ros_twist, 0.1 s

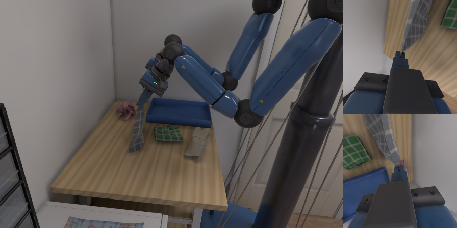R 571 -165 237, 51 1 -86, 86 -1 51, 3. L 571 42 236, 50 -3 -86, -86 0 -50, 2. Base. Camera 480 828 583, -3 -90 -44, -100 0 6

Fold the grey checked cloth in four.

right_twist: {linear: {x: -0.086, y: 0.004, z: 0.049}, angular: {x: 0.00, y: 0.00, z: 0.00}}
right_gripper: {position: 0.004}
left_twist: {linear: {x: -0.084, y: 0.003, z: 0.052}, angular: {x: 0.00, y: 0.00, z: 0.00}}
left_gripper: {position: 0.003}
cmd_vel: {linear: {x: 0.000, y: 0.000}, angular: {z: 0.00}}
